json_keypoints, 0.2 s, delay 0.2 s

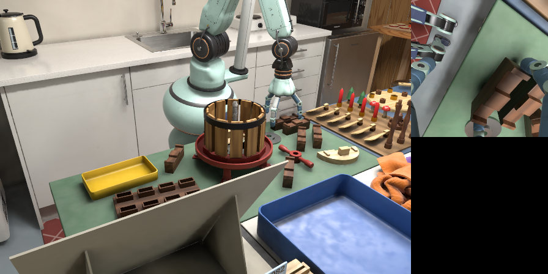R 287 98 32, 4 -1 -100, 100 -5 4, 127, tips 0 -74 147, 62 35 147, -61 34 147. Base. Camera 1138 -778 576, -74 48 -47, 54 84 -1
{"arm": {"points": [282.0, 99.1, 151.5, 213.4, 101.8, 28.5, 360.6, 95.0, 34.6], "thumb": [0.0, -74.3, 146.5], "index": [61.7, 34.7, 147.0], "middle": [-61.4, 33.8, 147.0]}, "base": [0.0, 0.0, 0.000]}

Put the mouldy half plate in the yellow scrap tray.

{"arm": {"points": [293.4, 81.5, 218.2, 225.5, 98.3, 95.1, 370.8, 61.2, 101.4], "thumb": [0.0, -74.4, 146.5], "index": [63.2, 36.0, 147.0], "middle": [-63.2, 36.2, 147.1]}, "base": [0.0, 0.1, 0.000]}
